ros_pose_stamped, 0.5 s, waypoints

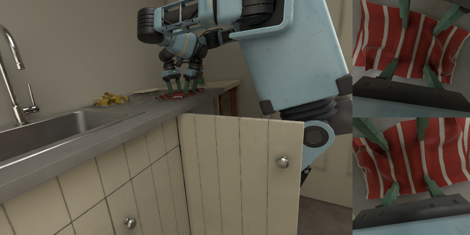R 512 -41 930, -18 2 -98, 11 99 0, 66. L 412 -28 932, 34 -3 -94, -10 -100 0, 66. Base. Camera -70 836 1064, 54 -80 -26, -84 -53 -12
right_pose: {position: {x: 0.5117, y: -0.0411, z: 0.9304}, orientation: {x: -0.055, y: -0.995, z: -0.004, w: 0.089}}
right_gripper: {position: 0.0664}
left_pose: {position: {x: 0.4121, y: -0.0275, z: 0.9319}, orientation: {x: 0.984, y: -0.048, z: 0.174, w: 0.009}}
left_gripper: {position: 0.0661}
base: {forward: 0.0000, left: 0.0000, turn_left: 0.000}

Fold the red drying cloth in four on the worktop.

right_pose: {position: {x: 0.5106, y: -0.0404, z: 0.9227}, orientation: {x: -0.055, y: -0.995, z: -0.004, w: 0.089}}
left_pose: {position: {x: 0.4149, y: -0.0280, z: 0.9252}, orientation: {x: 0.984, y: -0.048, z: 0.174, w: 0.009}}
base: {forward: 0.0001, left: 0.0000, turn_left: 0.000}
